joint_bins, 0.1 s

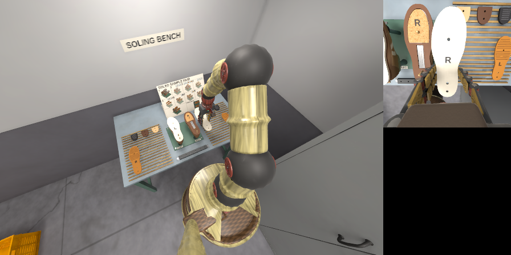R joints 18 7 34 103 -1 35 -20, 491 -152 182, 0 -1 -100, 5 -100 1, 57. Torso joints 287. Base. Camera 40 161 957, 48 -22 -85, -41 -91 0

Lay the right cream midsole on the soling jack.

119 126 126 129 128 132 137 99 128 128 128 128
